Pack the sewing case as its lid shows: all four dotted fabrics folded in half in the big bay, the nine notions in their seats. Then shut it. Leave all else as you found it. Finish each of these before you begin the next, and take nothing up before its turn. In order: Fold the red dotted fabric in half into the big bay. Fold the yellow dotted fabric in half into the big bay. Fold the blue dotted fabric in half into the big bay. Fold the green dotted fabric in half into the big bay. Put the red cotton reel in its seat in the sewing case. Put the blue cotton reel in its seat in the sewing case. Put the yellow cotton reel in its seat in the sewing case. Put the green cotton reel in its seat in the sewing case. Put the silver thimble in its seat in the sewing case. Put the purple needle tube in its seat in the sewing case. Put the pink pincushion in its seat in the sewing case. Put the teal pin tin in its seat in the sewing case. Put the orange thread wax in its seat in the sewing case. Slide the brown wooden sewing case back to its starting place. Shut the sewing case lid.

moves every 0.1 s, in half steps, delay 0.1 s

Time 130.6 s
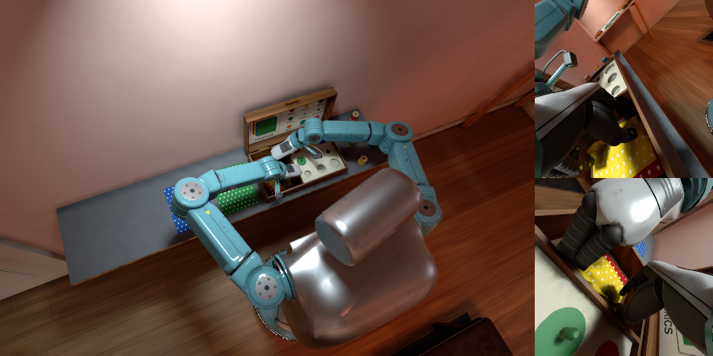C567 R533773391490597521409500458013t515527624i515567625m506543574e629718389 L545772366500600500414500448014t515474624i516434625m507456573e466699320

Lm500501501
hold
Li499497500m500501501
R500498500t500493500i500505500 L501498502t500505500i499491500
R500494500t500486500i500510500 L500494500t500510500i499484499
R500484500t500485500 L500484500i499482499
R499474498t500487499 L500472500t500506500i500485499
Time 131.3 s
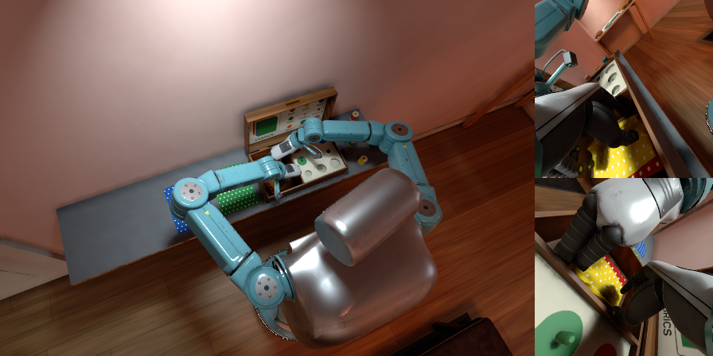C567 R533772391490597521409500458024t515520624i515574626m506543574e629718389 L544772366500600500414500448024t515480625i515427625m507456574e466699320

R497462499t499491499 L499460498i500489500
R493452497 L495450496
R488444493t499500500e488466508 L489442495i500498500e490462485
R482438490t500505501 L481438493498500501500i500506501
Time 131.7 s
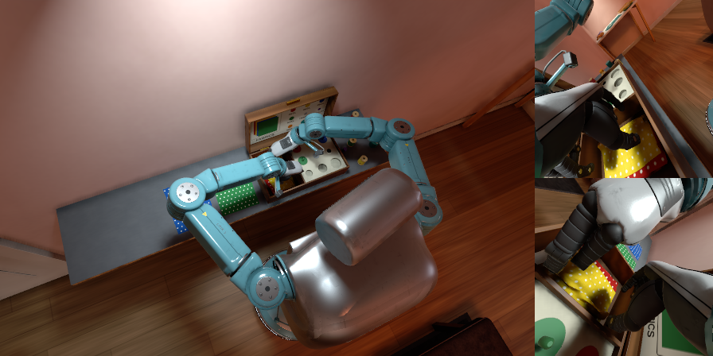C567 R532762390490597521409500458036t515510624i515577626m506543574e628713390 L543761366500600500414500448034t515484624i515414625m507456574e464693317

R477438487t501506501 L475438488i500508501
R471440481 L472442480
R470452479t500502500 L472452480
R475464480t500501500 L476466482
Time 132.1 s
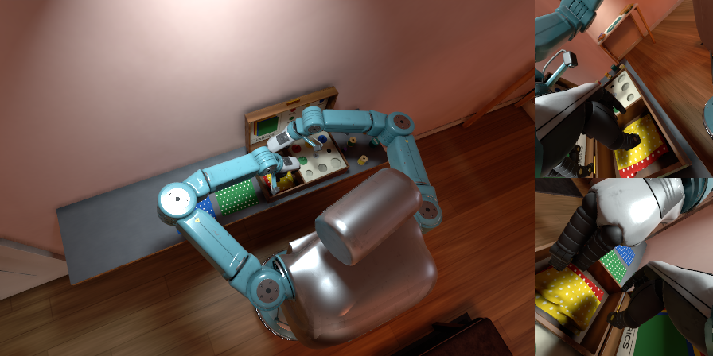C567 R526750387490597521409500458030t515515624i515577626m506543574e623706390 L538749362500600500414500448030t515484624i515422626m507456574e459687310

R484478487 L484480487
L493490493
hold
hold
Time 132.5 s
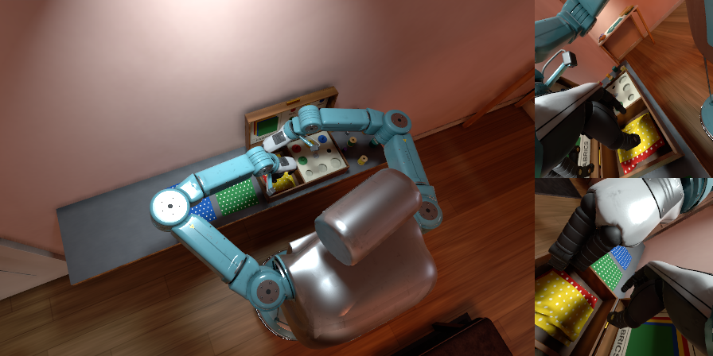C567 R524747385490597521409500458030t515516624i515577626m506543574e620705390 L536746360500600500414500448030t515484624i515422626m507456574e457686308

hold
B500503500
B500510500
B500521500
B500532500
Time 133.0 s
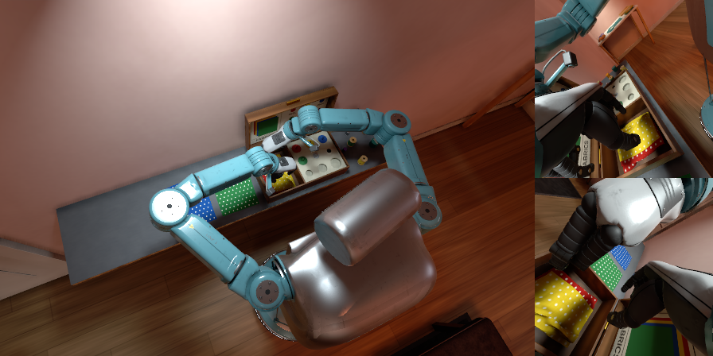C567 R523747384490597520409500458030t515516624i515577626m506543574e619705390 L535746360500600500414500448030t515484624i515422626m507456574e456686307

B499541500
R497500499 L497500499 B499549500
B499556500
B500561500
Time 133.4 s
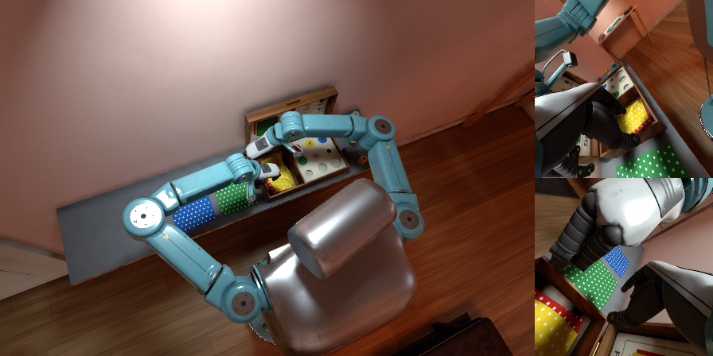C567 R504747376490597521409500458030t515516624i515577626m506543574e598705379 L516746351500600500414500448030t515484624i515422626m507456574e434686297

B500564501
B499565501
B499565500
B499563500
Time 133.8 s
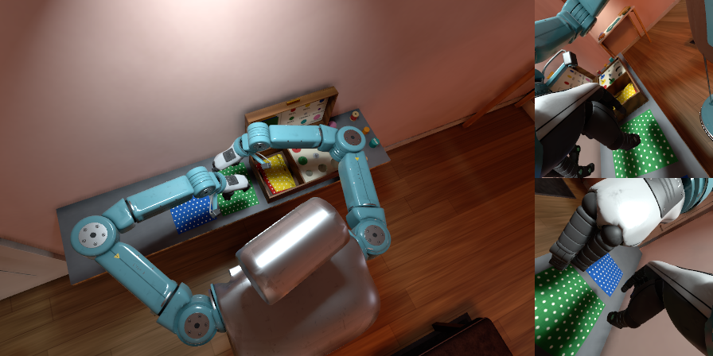C567 R478747363490597521410500457030t515516624i515577626m506543574e571705367 L490746339500600500414500448030t515484624i515422626m507456574e408686284

B500558500
B500552500
B500545500
B499536500
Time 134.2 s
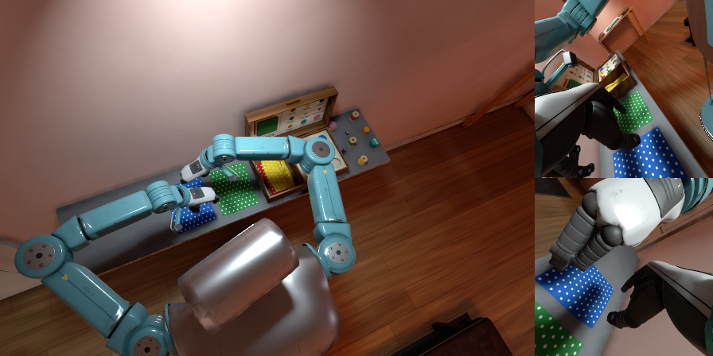C567 R455747353490597521410500457030t515516624i515577626m506543574e550705357 L467746328500600500414500448030t515484624i515422626m507456574e387686274

B499526500
B500516500
hold
hold
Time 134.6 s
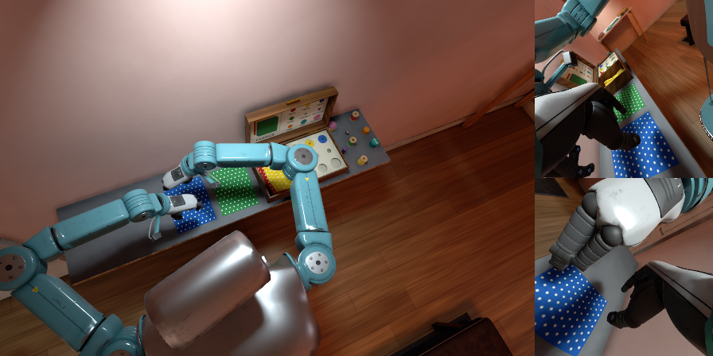C567 R446747348490597521410500457030t515516624i515577626m506543574e542705354 L458746324500600500414500448030t515484624i515422626m507456574e379686271

hold
hold
hold
hold
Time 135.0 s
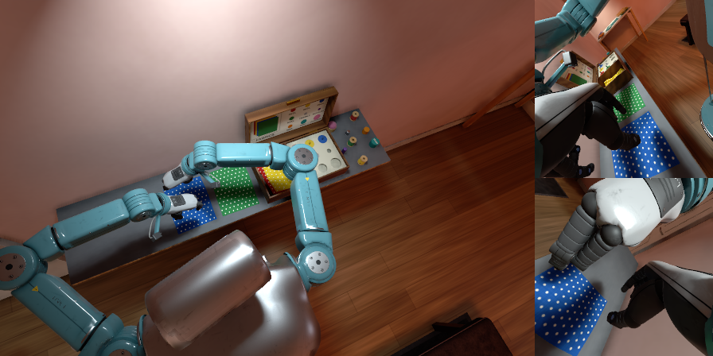C567 R446747349490597521410500457030t515516624i515577626m506543574e543705354 L458746324500600500414500448030t515484624i515422626m507456574e380686271

hold
R504500502500506500500i500501500 L497502499500508500500
R505502504497514499500 L493502497502516499500
R509504506496524498500 L489504498503522501500
